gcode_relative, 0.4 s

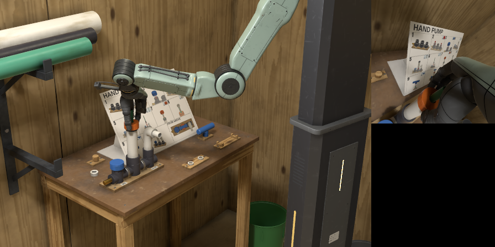R 468 371 999, 0 0 -100, 69 -73 0, 46, tips 19 22 149, 31 87 150, 8 87 150, -14 51 68. Base. Camera -1163 1301 1801, 75 -53 -40, -58 -81 0

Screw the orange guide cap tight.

G91 G1 X0.0 Y0.0 Z0.0 A0.0 B0.0 C0.0 S44.4
M100 (thumb) -2.0 -19.7 3.1
M100 (index) 2.0 9.6 1.9
M100 (middle) 0.1 9.5 2.2
